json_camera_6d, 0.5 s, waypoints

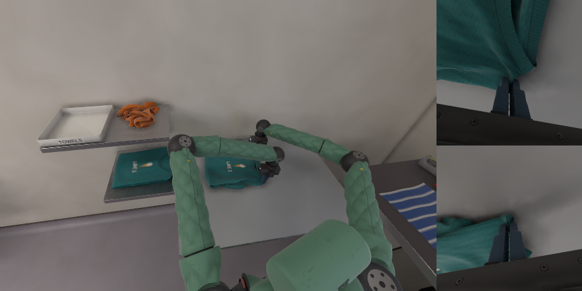R 244 40 1358, -14 74 65, 98 4 18, 4. L 269 203 1180, -15 74 65, 98 3 19, 4. Base. Camera 966, 2 -74 -67
{"right": {"position": [0.244, 0.040, 1.358], "rotation": [-0.107, -0.668, 0.736, 0.984, 0.036, 0.175], "gripper": 0.004}, "left": {"position": [0.269, 0.203, 1.180], "rotation": [-0.116, -0.671, 0.732, 0.982, 0.034, 0.187], "gripper": 0.004}, "base": [0.000, 0.000, 0.000]}

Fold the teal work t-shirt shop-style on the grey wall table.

{"right": {"position": [0.311, 0.037, 1.362], "rotation": [-0.108, -0.669, 0.736, 0.979, 0.056, 0.195], "gripper": 0.001}, "left": {"position": [0.334, 0.200, 1.184], "rotation": [-0.115, -0.673, 0.730, 0.977, 0.055, 0.204], "gripper": 0.004}, "base": [0.000, 0.000, 0.000]}
